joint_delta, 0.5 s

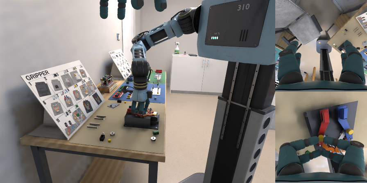R joints 50 58 -84 118 -120 79 21, 350 -218 54, -5 -4 -100, -76 -65 6, 7, tips 19 -12 109, 19 12 109, -19 7 108, -19 -7 108. L joints 113 10 -92 49 -74 106 -49, 563 87 448, 0 0 -100, 0 -100 0, 112, tips 19 66 131, 19 -66 131, -19 -66 131, -19 66 131. Torso joints 784. Base. Camera 695 350 401, -47 -82 -33, -87 50 0

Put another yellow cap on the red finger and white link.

R497497498495496496500493t500502499i500497498m500499500r500501500 B500500500
